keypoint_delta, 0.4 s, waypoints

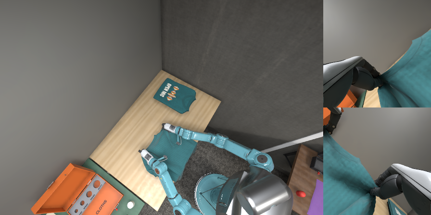R -6 1248 395, -44 86 25, -75 -51 43, 0, tips 16 39 125, 22 50 125, 4 48 126. L -165 1241 205, -40 86 31, 68 50 -53, 0, tips 15 -43 124, 22 -52 126, 4 -49 125. Base. Camera 1385, -2 91 42, 100 2 0

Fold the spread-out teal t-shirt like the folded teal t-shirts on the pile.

R498502501501499500501499500t505542475i496472484m502484490 L498501501501501500500501500t507460476i496529483m501514492 B571502499
